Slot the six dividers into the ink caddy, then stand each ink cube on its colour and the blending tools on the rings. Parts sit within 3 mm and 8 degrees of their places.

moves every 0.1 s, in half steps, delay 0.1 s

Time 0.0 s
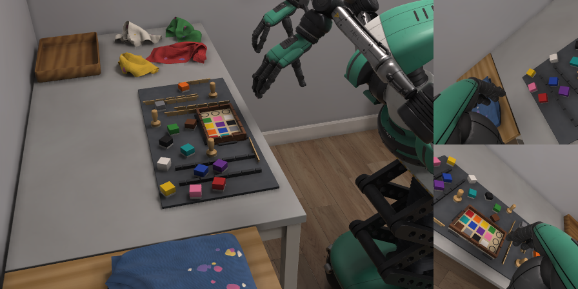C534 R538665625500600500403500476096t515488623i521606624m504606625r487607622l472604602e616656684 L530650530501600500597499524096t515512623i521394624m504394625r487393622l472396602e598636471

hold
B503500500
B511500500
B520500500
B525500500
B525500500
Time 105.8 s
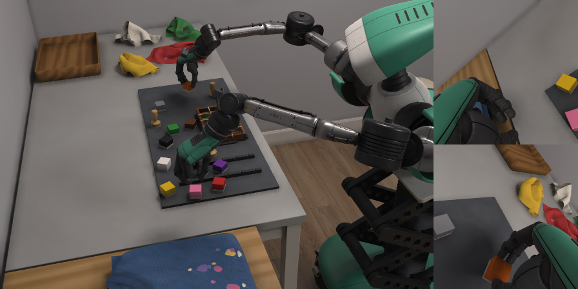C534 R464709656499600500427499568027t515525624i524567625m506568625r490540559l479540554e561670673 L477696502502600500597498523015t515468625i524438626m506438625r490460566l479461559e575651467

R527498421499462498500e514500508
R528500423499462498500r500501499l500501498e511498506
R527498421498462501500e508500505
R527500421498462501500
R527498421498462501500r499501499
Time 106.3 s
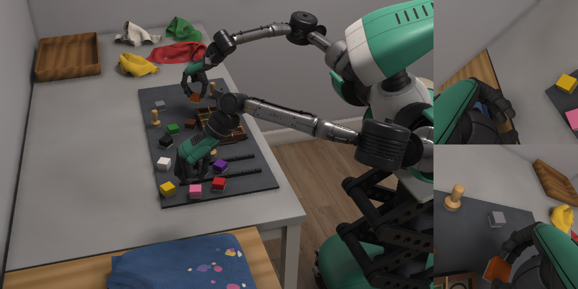C534 R472709633498600500406499535027t515525624i524567625m506568625r490541557l478542551e564671675 L477695502502600500597498523015t515468625i524438626m506438625r490460566l479461559e575651467

R528500423500462500500
R528498423500462500500
R527500421499462498500
R527498421499464498500e490488491
R527498425500464500500e489484489
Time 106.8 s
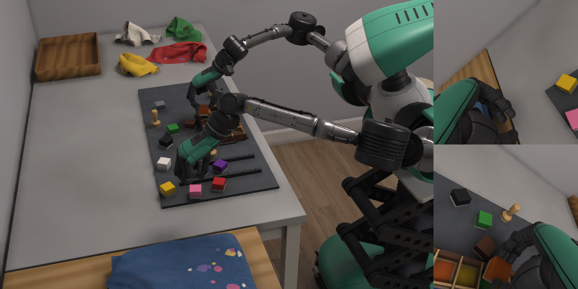C534 R480709612499600500400499501027t515525624i524567625m506568625r490542556l478542551e563671674 L477695502502600500597498523015t515468625i524438626m506438625r490460566l479461559e575651467

R525500432498466501500
R518506448498474501500
R511514468500484500500
R507510484
R502504495
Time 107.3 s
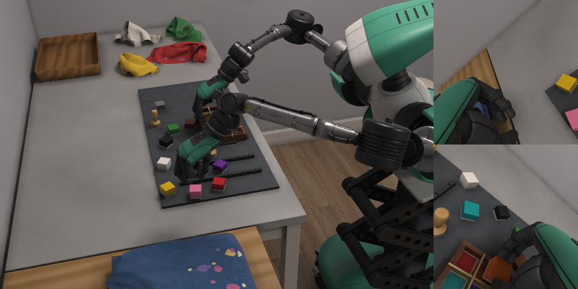C534 R484710598498600500402498479027t515525624i524567625m506568625r490542556l478542551e561669672 L477695502502600500597498523015t515468625i524438626m506438625r490460566l479461559e575651467

hold
hold
R499500498
R499502496501502502500
R500504496
R501504497
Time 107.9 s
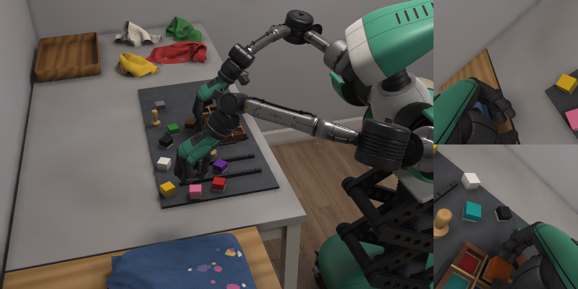C534 R484711597498600500402498479027t515525624i524567625m506568625r490542556l478542551e560669671 L477696502502600500597498523015t515468625i524438626m506438625r490460566l479461559e575651467

R500508500
R500512500t500512497r500501499
R500516500
R500516500t500509498i499494499m500496499r500501500
R500514500t500503500i500498500m500499500r500499500
